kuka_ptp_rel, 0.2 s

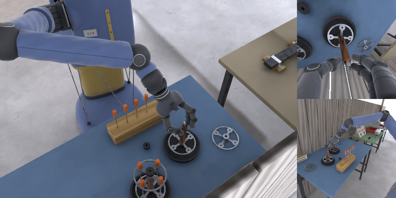R joints 124 17 -110 100 -50 7 73, 838 156 175, 40 37 -84, -34 91 24, 27, tips 0 -26 177, 15 24 178, -15 24 178. Torso joints 496. Base. Camera 1383 -193 1214, -56 20 -80, 36 93 -1

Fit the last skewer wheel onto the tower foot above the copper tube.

PTP_REL {A1 1.15, A2 0.14, A3 1.07, A4 -0.50, A5 -1.36, A6 1.46, A7 0.44}
GRIP(36.1)
